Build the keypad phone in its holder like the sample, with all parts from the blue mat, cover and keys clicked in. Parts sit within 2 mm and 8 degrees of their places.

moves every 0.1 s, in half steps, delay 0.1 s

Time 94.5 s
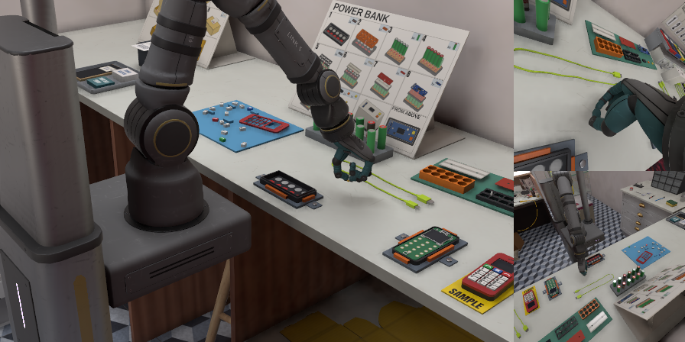C526 R542651551481598508598519497000t515532591i516545592m506537557e475544524

R519500448498518502500
R519500450498518502500
R517500450498516502500
R514500452499516504500
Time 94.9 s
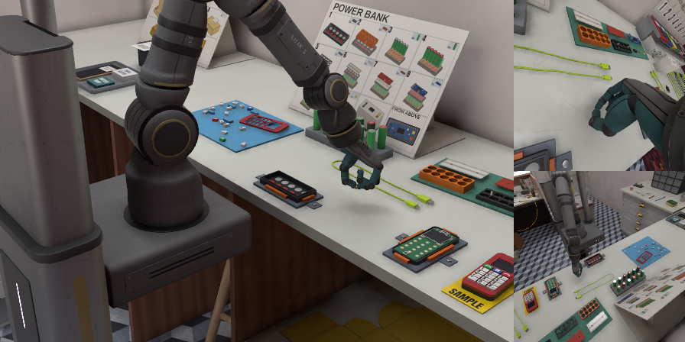C526 R545651543481598509597520488000t515531591i516544592m506537557e475544523

R514500454499516504500
R514500456500514502500
R514500456498514502500
R514500456498514502500
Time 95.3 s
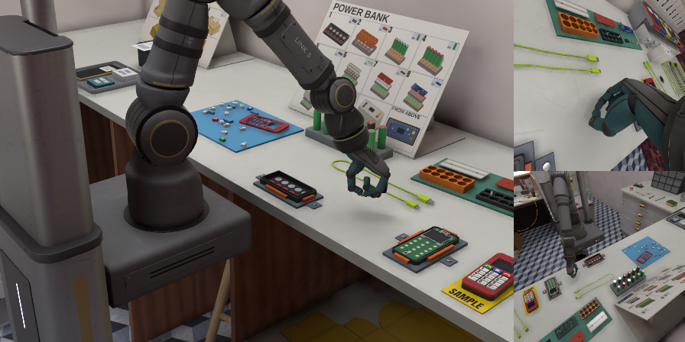C526 R547651536480597510595522479000t515531591i516544592m506537557e476544521

R514500456498514502500
R513500458500514502500
R513500460500514502500
R509500471
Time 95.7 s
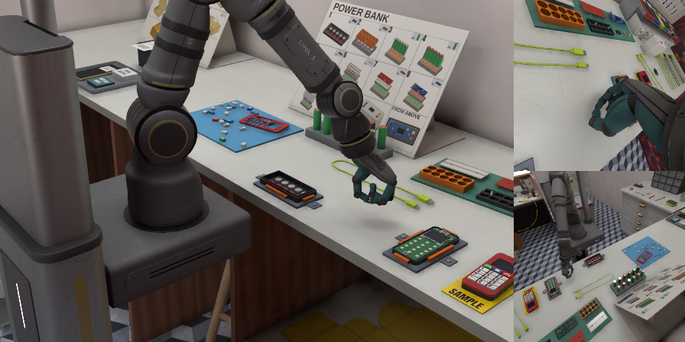C526 R549651529480597511593522472000t515531591i516544592m506537557e478545521

hold
hold
hold
hold
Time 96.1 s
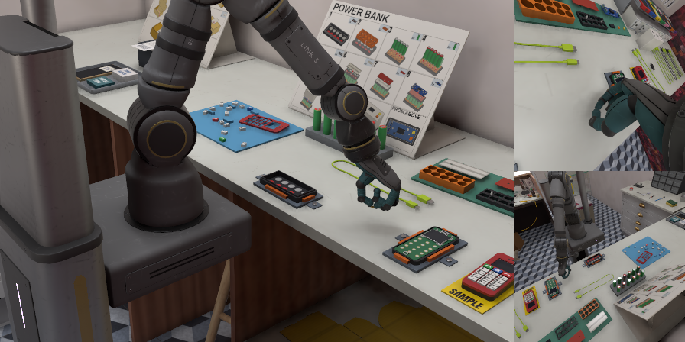C526 R550651525480597512592523468000t515531591i516544592m506537557e478545520

hold
hold
hold
R502500502
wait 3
R504500489500504500500
R506500477500508502500
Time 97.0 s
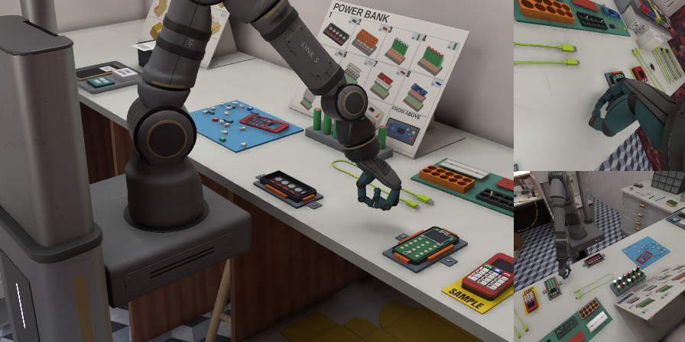C526 R550651525480597512592523468000t515531591i516544592m506537557e478545520

R510500467500512502500
R510500463500514502500
R511500461500514502500
R511500461500514502500
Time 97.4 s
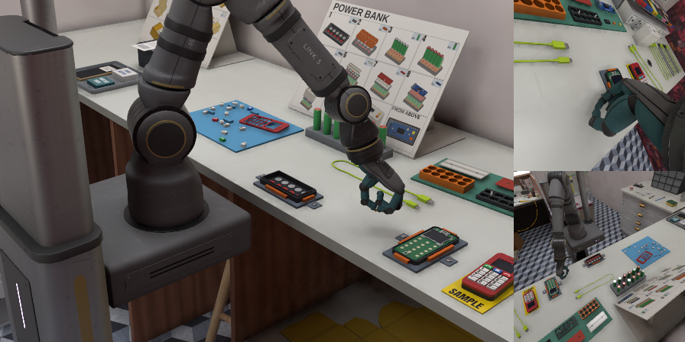C526 R551651521480597512590523464000t515531591i516544592m506537557e479545520

R511498461500512502500
R511498461500512502500
R511500461500512502500
R510500463500512502500
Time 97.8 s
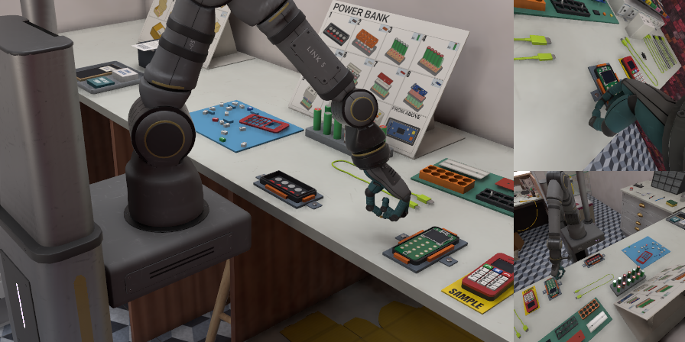C526 R553651515480597514587524457000t515531591i516544592m506537557e481546519

R510500463500512502500e511504486
R510500463500512502500
R508500463500512502500
R508500463500512502500
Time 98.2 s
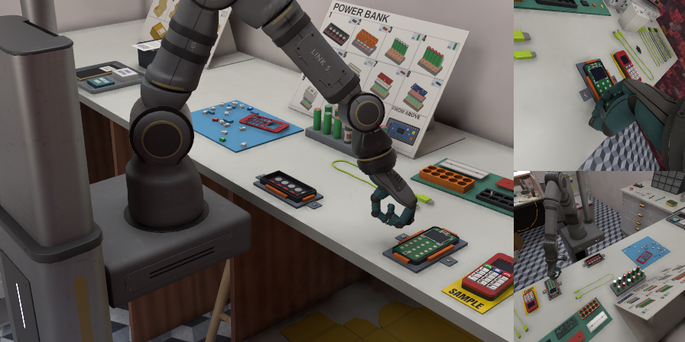C526 R554651510480597515584525452000t515531591i516544592m506537557e482546517

R510500463500512502500
R508500463500512502500
R510500463500512502500
R510500465500512502500
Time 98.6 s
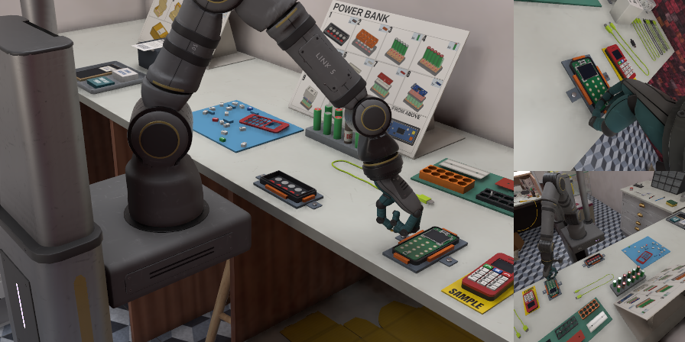C526 R556651504480596517580526446000t515531591i516544592m506537557e484547516

R510502465500512502500
R508502467500512502500
R508504467500512502500
R508504467500510502500
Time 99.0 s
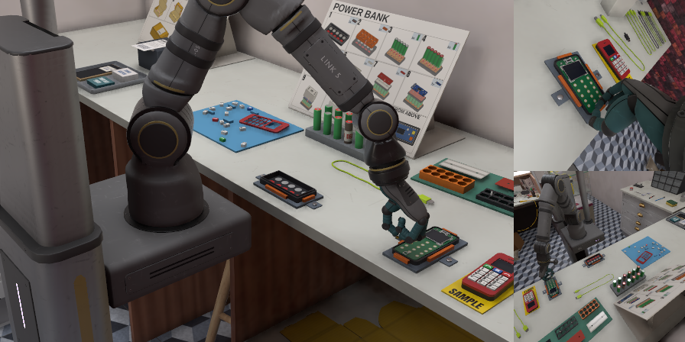C526 R557651499480596518576527441000t515531591i516544592m506537557e486548515

R507508469500510502500
R507510473500508500500
R505512481
R504512490498504500500
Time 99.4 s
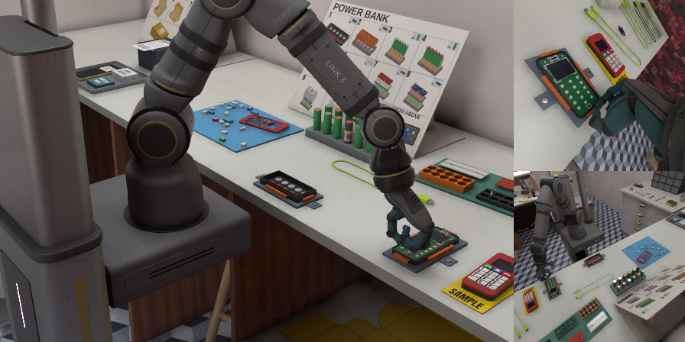C526 R558652494480596519573528437000t515531591i516544592m506537557e488549514

R503508496
hold
R502500500500500500500
R500500500
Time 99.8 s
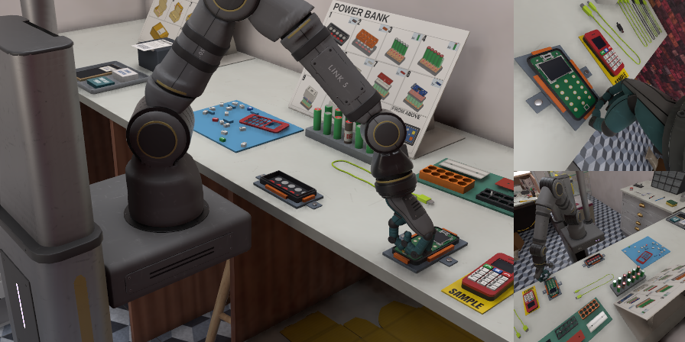C526 R558654492480596519572527436000t515531591i516544592m506537557e490550514

hold
hold
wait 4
R505504507
R508506514
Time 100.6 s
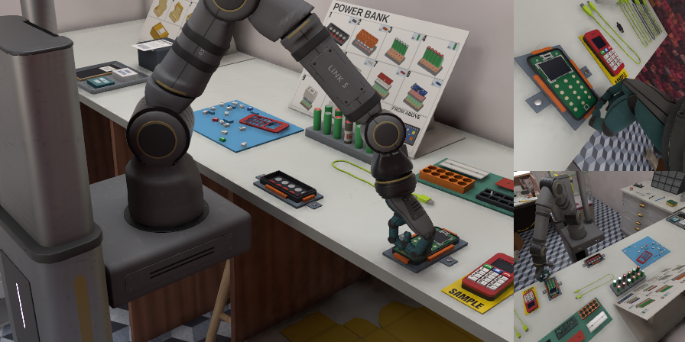C526 R558654492480596519572527436000t515531591i516544592m506537557e490550514

R509510520
R509510520
R506510515
hold
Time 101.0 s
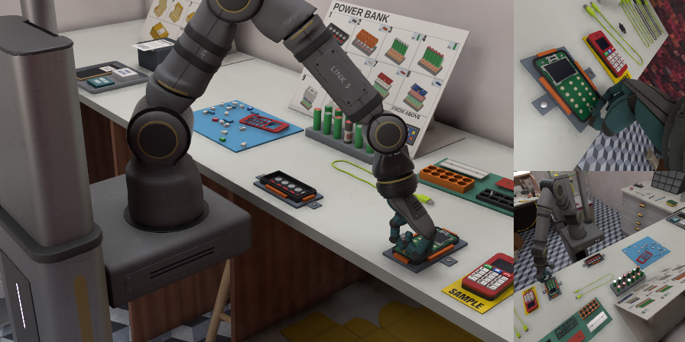C526 R559655495480596519572527436000t515531591i516544592m506537557e491551515

hold
R502502500
R504502501
hold
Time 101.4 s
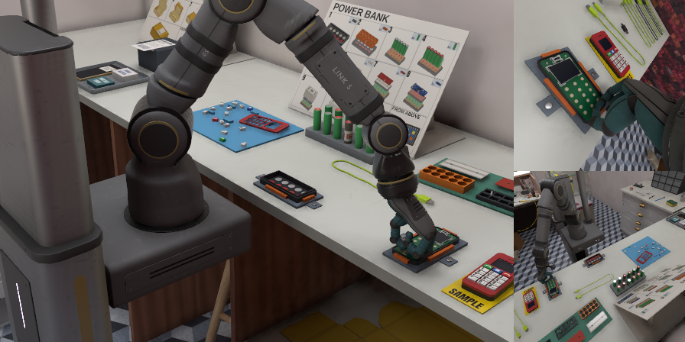C526 R560656496480596519572527436000t515531591i516544592m506537557e492551515

R504500501
R504500501500500498500
R502500500499500492500
R502500500499500482500
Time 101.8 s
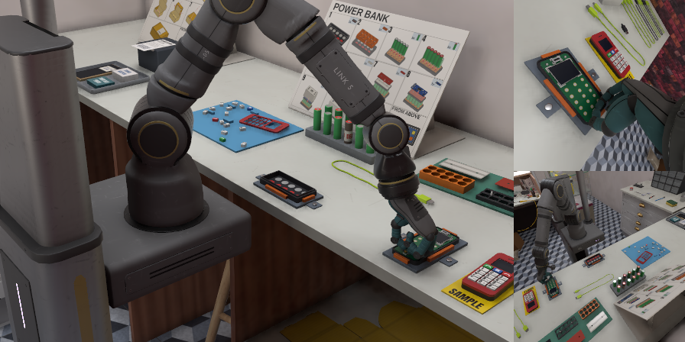C526 R560656496480596519572527436000t515531591i516544592m506537557e492551515

R500502500498500475500
R500500502497500471500
R498502502497500469500t502504498i500498499
R498502502497500469500
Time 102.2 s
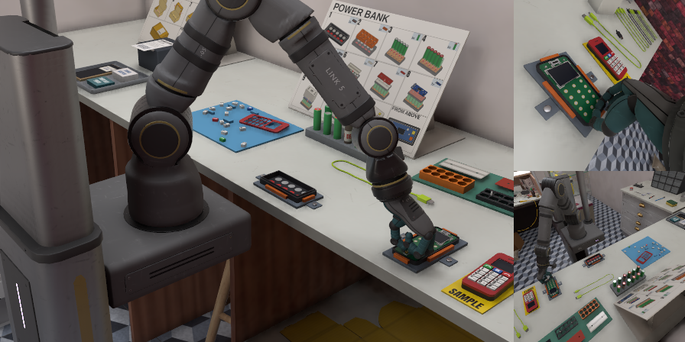C526 R561656495491598518574519436000t514531591i516544592m506537557e490550517

R495502503497500469500
R497500504497500471500
R498500502497500479500
R500500502498500488500
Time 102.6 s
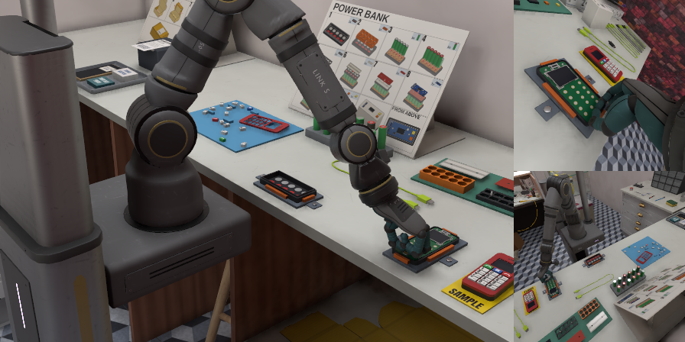C526 R560656495507598517576505436000t515531591i516545592m506537557e488550523

hold
hold
hold
hold
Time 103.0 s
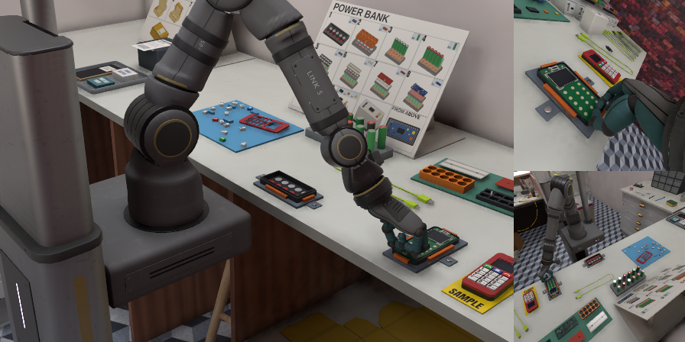C526 R560656496512598516576501436000t515531591i516545592m506537557e489550526

R502500500
hold
hold
R502500498
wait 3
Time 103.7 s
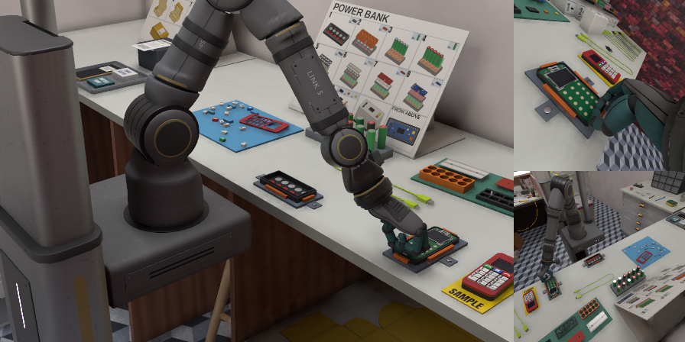C526 R561656495512598516577501436000t515531591i516545592m506537557e489550526

hold
hold
R502500500
hold
R502500498
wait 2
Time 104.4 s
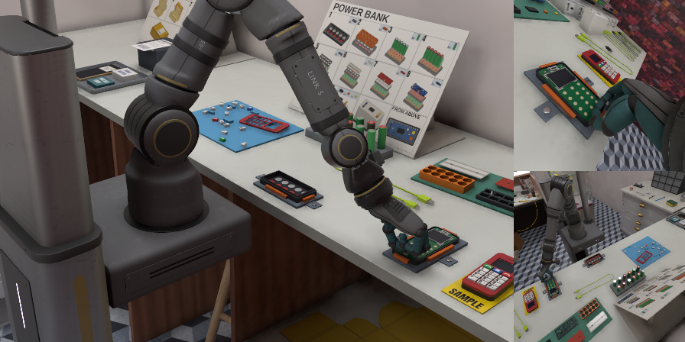C526 R561656495512598516576501436000t515531591i516545592m506537557e489550526

hold
R502500500
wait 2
Rt500502499i500498499
Rt501500500i500499500
Rt500499500i500501500
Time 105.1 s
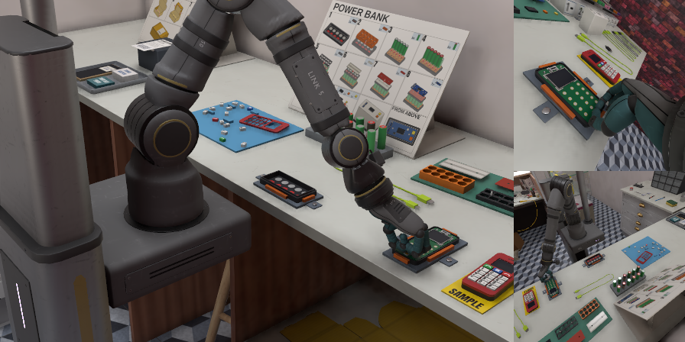C526 R561656495512598516576501436000t515531591i516545592m506537557e489550526

Rt500498500i500502500
Rt500497500i500503500
Rt500496500i500504500
Rt500494500i499507500m500500502
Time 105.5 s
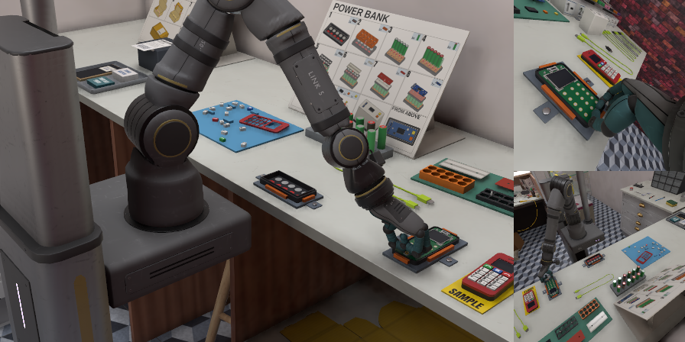C526 R561656495512598516577501436000t515530591i516546592m506537557e489550526

Rm500500504
Rt499499500i499503500
Rm500500503
R502498500495500503500i500500499
